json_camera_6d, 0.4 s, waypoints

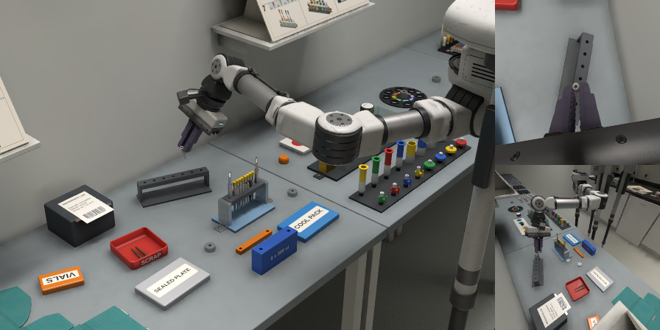R -152 -49 1822, -47 77 42, -68 -62 38, 7. Base. Camera 1038, 0 -86 -51
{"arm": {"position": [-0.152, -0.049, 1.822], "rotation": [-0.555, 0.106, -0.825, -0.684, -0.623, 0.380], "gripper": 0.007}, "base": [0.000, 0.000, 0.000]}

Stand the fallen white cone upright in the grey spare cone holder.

{"arm": {"position": [-0.156, -0.045, 1.859], "rotation": [-0.580, -0.426, -0.694, -0.527, -0.454, 0.719], "gripper": 0.005}, "base": [0.000, 0.000, 0.000]}
